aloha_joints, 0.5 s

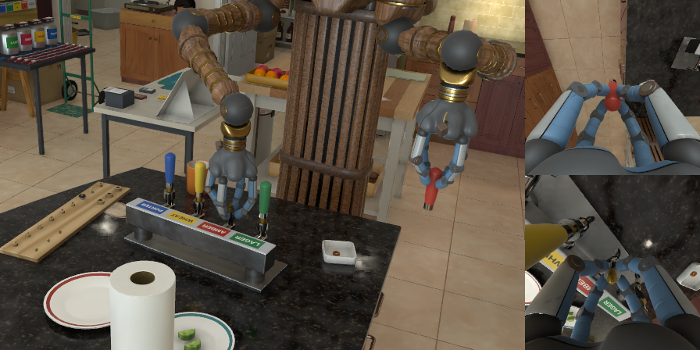R joints 9 93 -112 66 -78 71 142, 796 28 135, 0 0 -100, -5 100 0, 26, tips 0 -23 178, 22 0 178, 0 23 178, -23 0 179. L joints 53 92 -77 65 86 -102 150, 796 528 361, 0 0 -100, 74 -68 0, 23, tips 0 22 178, 21 1 179, 0 -21 178, -22 0 178. Torso joints 482. Base. Camera 2074 653 860, -85 -36 -40, -42 90 8
[0.920, 1.603, -1.349, 1.140, 1.505, -1.779, 2.617, 0.12, 0.000, 0.022, 0.178, 0.021, 0.001, 0.179, 0.000, -0.021, 0.178, -0.022, 0.000, 0.178, 0.153, 1.624, -1.960, 1.154, -1.360, 1.237, 2.480, 0.13, 0.000, -0.023, 0.178, 0.022, 0.000, 0.178, 0.000, 0.023, 0.178, -0.023, 0.000, 0.179, 0.482, 0.000, 0.000, 0.000]

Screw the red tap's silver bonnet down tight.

[0.920, 1.606, -1.354, 1.140, 1.509, -1.776, 2.617, 0.04, -0.001, 0.013, 0.174, 0.012, 0.000, 0.175, 0.000, -0.006, 0.170, -0.012, 0.000, 0.174, 0.136, 1.656, -2.019, 1.149, -1.299, 1.203, 2.778, 0.06, 0.000, -0.011, 0.172, 0.005, 0.001, 0.169, -0.002, 0.007, 0.170, -0.005, -0.001, 0.169, 0.482, 0.000, 0.000, 0.000]
